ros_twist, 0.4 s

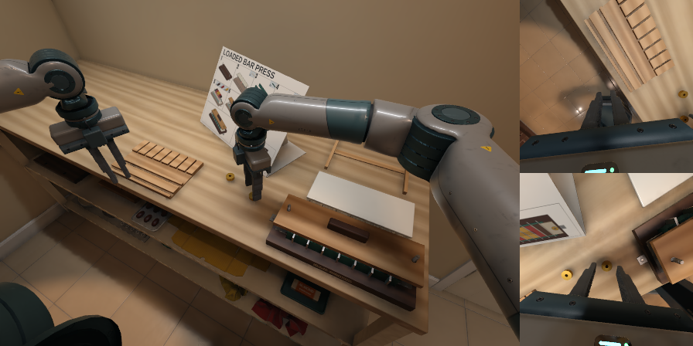R 551 173 42, 0 0 -100, -78 -63 0, 49. L 430 490 125, 0 0 -100, 80 -59 0, 20. Base. Camera 132 27 562, 67 20 -72, 29 -96 0

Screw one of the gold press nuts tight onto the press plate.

right_twist: {linear: {x: -0.002, y: -0.002, z: -0.056}, angular: {x: 0.00, y: 0.00, z: 0.00}}
right_gripper: {position: 0.049}
left_twist: {linear: {x: 0.000, y: 0.000, z: 0.000}, angular: {x: 0.00, y: 0.00, z: 0.00}}
left_gripper: {position: 0.020}
cmd_vel: {linear: {x: 0.000, y: 0.000}, angular: {z: 0.000}}
